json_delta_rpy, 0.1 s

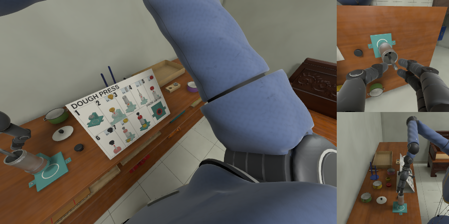R 535 318 1014, 17 33 -93, -11 94 31, 24, tips 0 -24 177, 15 23 178, -15 22 178. Base. Camera 124 -43 1353, 58 -36 -73, -52 -85 0

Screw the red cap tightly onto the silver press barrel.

{"arm": {"position": {"x": -0.8, "y": -3.1, "z": 9.1}}}
